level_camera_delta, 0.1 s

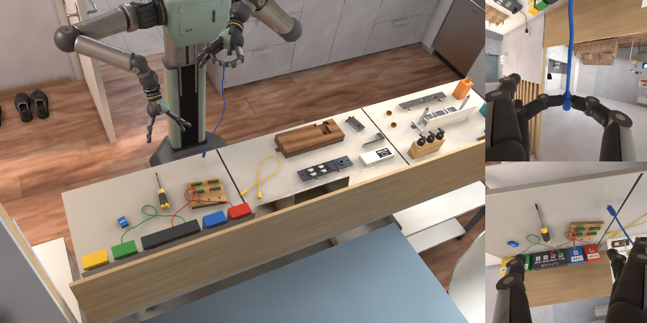R -217 1359 1240, 31 78 -54, 91 -9 40, 126, tips 0 -76 145, 23 102 130, 0 74 146, -23 101 130. L 3 953 1196, -23 31 -92, 97 2 -23, 7, tips 0 14 129, 23 -77 145, 0 -10 131, -23 -80 144. Base. Camera 1558, 6 77 63, 100 -7 0

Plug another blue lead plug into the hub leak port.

R500500500500500500500t500500500i500502499m500500500r500501499 L500500500500500500493t500490493i500501501m500516490r500500500 B500500500
